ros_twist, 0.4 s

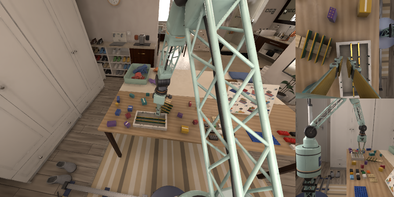R 653 202 78, -1 1 -100, -98 20 1, 18. Base. Camera 62 221 783, 73 10 -67, 13 -99 0

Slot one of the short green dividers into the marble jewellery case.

twist: {linear: {x: 0.132, y: -0.123, z: -0.006}, angular: {x: 0.01, y: 0.00, z: -0.37}}
gripper: {position: 0.018}
cmd_vel: {linear: {x: 0.000, y: 0.000}, angular: {z: 0.000}}
